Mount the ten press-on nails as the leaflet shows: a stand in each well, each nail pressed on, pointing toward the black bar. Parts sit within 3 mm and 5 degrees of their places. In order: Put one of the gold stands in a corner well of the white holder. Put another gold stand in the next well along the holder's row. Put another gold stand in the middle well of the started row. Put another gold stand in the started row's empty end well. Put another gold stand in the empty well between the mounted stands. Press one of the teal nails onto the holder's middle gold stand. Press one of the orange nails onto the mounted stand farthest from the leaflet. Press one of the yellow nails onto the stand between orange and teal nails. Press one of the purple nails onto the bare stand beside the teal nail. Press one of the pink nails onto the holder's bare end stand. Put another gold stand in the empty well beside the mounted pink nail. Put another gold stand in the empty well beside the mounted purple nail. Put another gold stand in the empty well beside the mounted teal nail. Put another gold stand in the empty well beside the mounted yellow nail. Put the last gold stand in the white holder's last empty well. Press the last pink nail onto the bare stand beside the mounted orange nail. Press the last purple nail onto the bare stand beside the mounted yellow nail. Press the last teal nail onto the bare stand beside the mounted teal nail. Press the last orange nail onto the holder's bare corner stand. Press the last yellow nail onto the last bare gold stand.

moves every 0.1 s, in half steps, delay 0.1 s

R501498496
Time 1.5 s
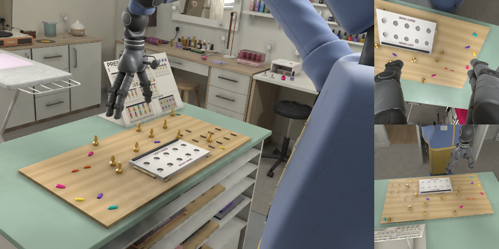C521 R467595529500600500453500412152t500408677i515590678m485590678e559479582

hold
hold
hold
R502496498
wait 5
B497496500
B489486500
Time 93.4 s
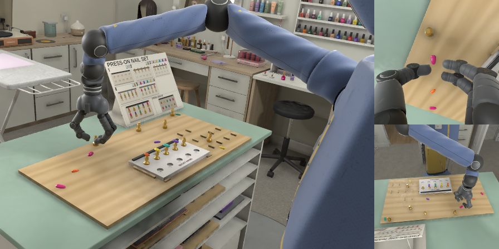C521 R430642551501600500598499481022t500477659i515521660m485521660e531524580

R500524502
hold
hold
R502498500500500502500
hold
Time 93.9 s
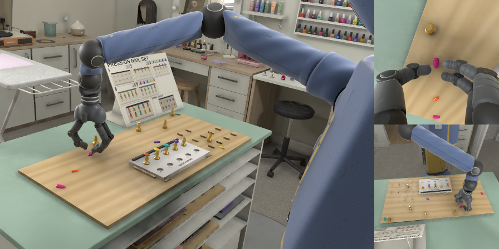C521 R429649550501600500598499479022t500477659i515521660m485521660e528529579

R502500500500498500500t500502500m500499500
R502502502500494500500t500504499i500498499m500498499
R502508502500492500500t500501500i500499500m500499500
R502512502500492500500t500502499i500498499m500499499
R502516500500492500500
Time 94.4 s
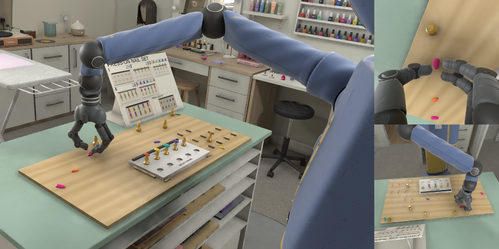C521 R429650551500600500598500482018t500480658i515521660m485520660e529529580

R502514500
R502512500
R502506500
R502504500
Rt500499501i500500501m500500501
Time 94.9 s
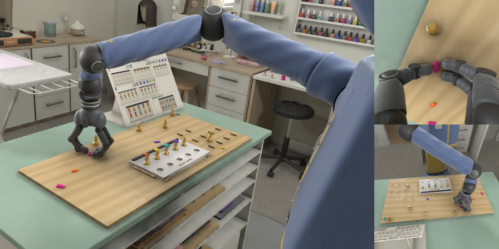C521 R429654551501600500599499486017t500480658i515520659m485520659e528531580

Rt500503501i500496501m500496501
hold
Rt500504500i500495500m500495500
Rt500504500i500495500m500495500
Ri500495500m500495500
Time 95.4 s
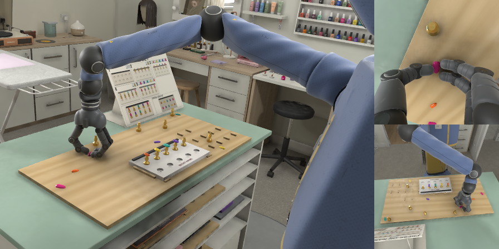C521 R429654551501600500599500486011t500483659i515516660m485516660e528532580

Rt500498500i500499500m500495500
Rt500500499i500499499m500499499
Rt500502498i500498498
hold
Rm500499499
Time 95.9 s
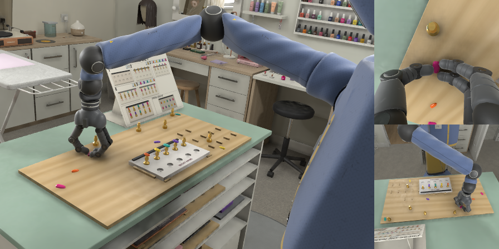C521 R429654551501600500599500486008t500483659i515515660m485513660e528532580

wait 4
R504498501
R504498502
hold
hold
R502494500
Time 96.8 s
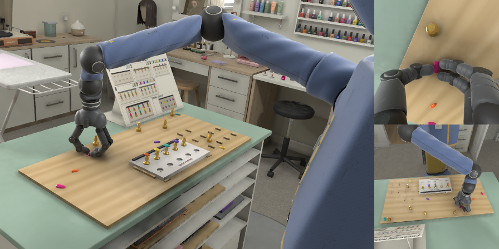C521 R429654551501600500599500486008t500483659i515515660m485513660e528532580

R502490500i500499500
R502484500
R506478501500504500500
R523456507500516500500e520474515
R544436516500530500500e540464533
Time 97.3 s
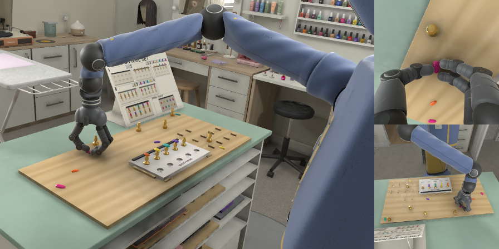C521 R429652551500600500599500486008t500483659i515515660m485513660e529530580

R573430527500550500500e563464556
R596442536500566500500e581456565
R612464542498576500500e592466572
R614484543498580498500e589494574
R615498545498582498500e590490566
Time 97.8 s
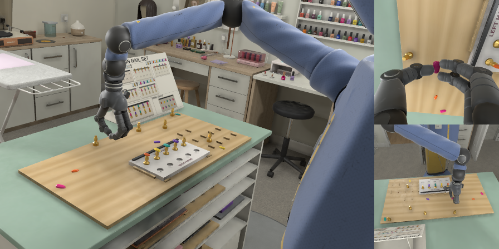C521 R450637558499600501580501440008t500483659i515515661m485513660e548519595

R616500543498582498500e591484558
R618498541498584498500e597498561
R618500541498582498500e601516563
R618500543498582498500e600508553
R616498543499582496500e602488541
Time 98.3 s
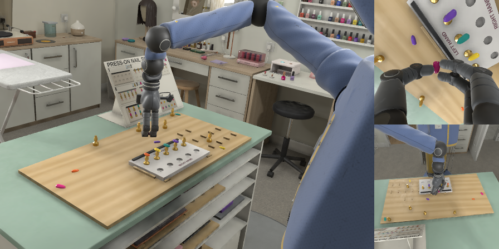C521 R481637569499600501515501401008t500483659i515515661m485513660e576519613

R610498540501580496500e598494537
R604500535500574498500e596512536
R581506528500558498500e577520530
R556510519499538496500e548516518
R527516507501520496500
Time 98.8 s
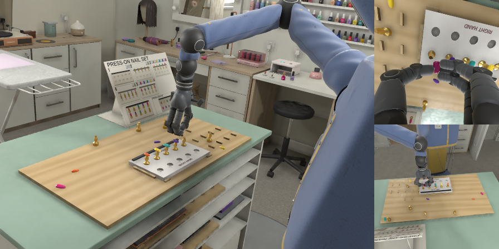C521 R509637579499600501449500414008t500483659i515515661m485513660e603520623

R508518501500508498500
R500512498
hold
hold
Rt500501500i500498499
hold
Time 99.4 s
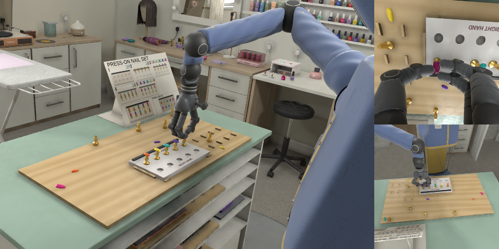C521 R513641581501600500441501419008t500483659i515515661m485513660e605523624

R501498496
R499498496
hold
hold
hold
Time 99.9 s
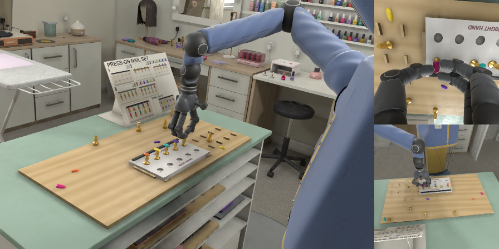C521 R512641580501600500441501419008t500483659i515515660m485513660e605523624

Rt500503498i500498499m500498499
R500502498t500504498i500497499
R498504498
R499504496
R501502496
R502504498
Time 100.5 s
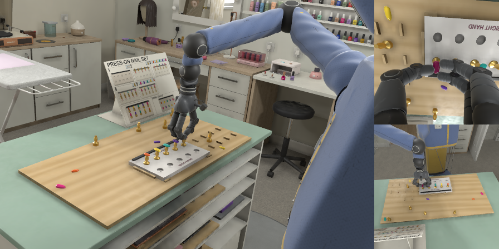C521 R512642580501600500441501419008t500483659i515515661m485513660e604523624

hold
hold
hold
Rt500502499i500499499m500499499
Rt500500501i500499500m500499500
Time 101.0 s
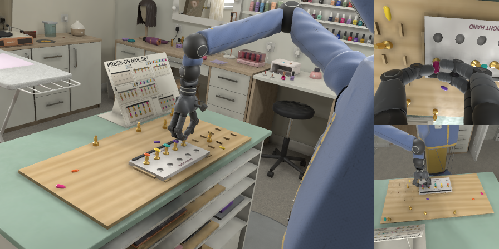C521 R512642580501600500441501419008t500483659i515515660m485513660e604523624

Rt500498500i500502500m500502500
Rt500497500i500503500m500503500
Rt500495500i500505500m500505500
Rt500497500m500505500
hold
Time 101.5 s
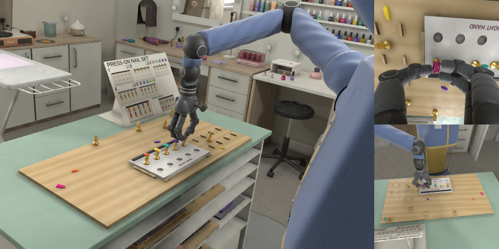C521 R512642580501600500441501419015t500480659i515518660m485516660e604524624

hold
R500492498m500502501
R502482498
R513478508m500501500
R533482524500504502500
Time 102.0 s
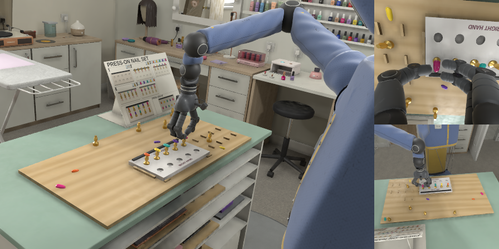C521 R513640581501600500441501419018t500479659i515520661m485520660e605523624

R561488546498512502500e590514521
R588494568496518503500e626526524
R597498577496518503500e638536522
R594500572498516504500
R570502553498514502500
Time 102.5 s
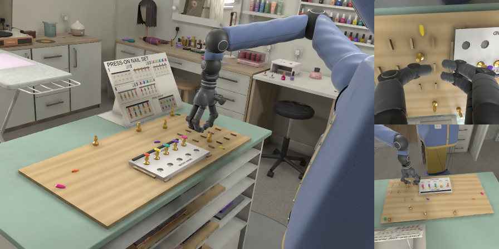C521 R530638594498600498433497426019t500479659i515520661m485520660e631528629

R540510531
R514512514
R504506502502502498500
hold
hold
